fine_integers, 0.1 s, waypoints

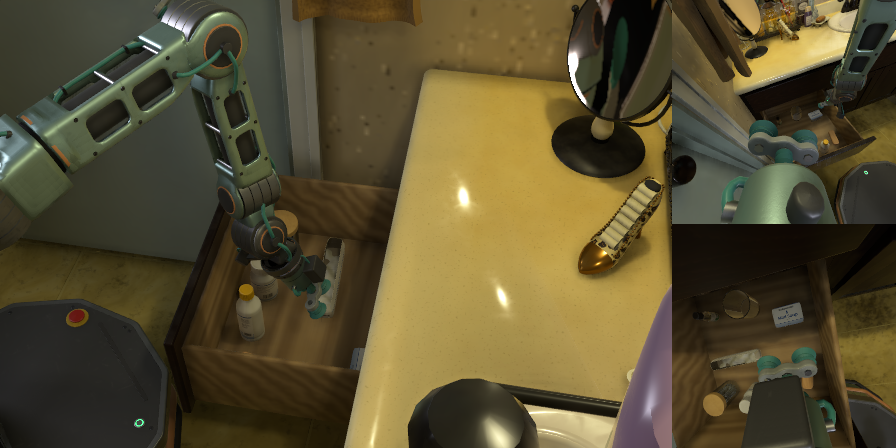R 498 -318 580, 38 -26 -89, -67 -74 -8, 40. L 486 60 959, 46 -71 -52, -88 -30 -37, 40. Camera 23 -1140 1803, 36 57 -74, 83 -55 -3
49776,-31784,57998,27437,-10950,7120,4000,48646,6029,95941,18981,-16817,13666,4000

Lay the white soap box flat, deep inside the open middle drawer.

49447,-31487,59424,27502,-10971,7410,4000,48640,6097,96027,18988,-16818,13669,4000
